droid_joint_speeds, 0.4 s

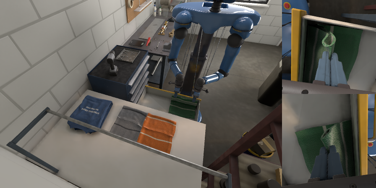R joints -26 -23 122 -4 -90 -65, 309 -125 818, 18 0 -98, -98 0 -18, 6. L joints -39 -18 119 -6 -93 -52, 309 60 819, 18 0 -98, 98 0 18, 5. Torso joints 707. Base. Camera 1331 -99 1902, -63 -25 -74, -36 93 -2

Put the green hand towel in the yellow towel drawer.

[0.14, 0.23, -0.32, 0.08, -0.03, -0.13, 0.92, 0.21, 0.16, -0.29, 0.11, 0.05, -0.19, 0.95, 0.000, 0.000, 0.000, 0.000]
